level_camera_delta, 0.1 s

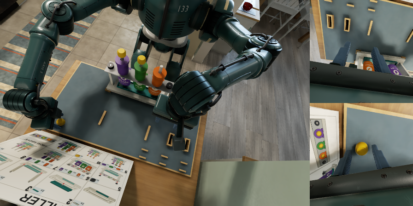R -316 618 160, 0 100 0, -9 0 100, 48. L 101 426 119, 0 100 0, -94 0 34, 50. Base. Camera 1416, 13 91 39, 99 -14 0

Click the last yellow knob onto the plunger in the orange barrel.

R500512500500500500500 L500500500
